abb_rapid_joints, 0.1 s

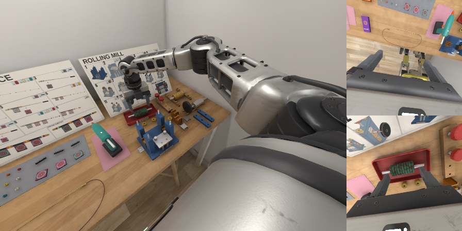R joints 91 31 -106 67 -84 76 44, 556 -209 65, 1 0 -100, -14 -99 0, 80. L joints 136 51 -102 111 -54 102 -119, 342 207 351, 0 0 -100, 0 -100 0, 110. Torso joints 390. Base. Head -40 46. Camera 102 -51 464, 53 -45 -72, -64 -77 0
T_ROB_R: MoveAbsJ [90.6,30.6,-105.6,67.3,-83.7,75.8,43.8], vmax, fine, tool0;
T_ROB_R: g_MoveTo 79.7;
T_ROB_L: MoveAbsJ [136.4,51.3,-102.1,111.2,-54.3,102.5,-119.2], vmax, fine, tool0;
T_ROB_L: g_MoveTo 110.0;
Set_torso [389.8];
Set_base [0.0,0.0,0.0];
Set_head [-40.1,46.1];

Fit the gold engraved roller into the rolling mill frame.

T_ROB_R: MoveAbsJ [92.4,35.8,-105.0,68.5,-83.3,77.8,37.6], vmax, fine, tool0;
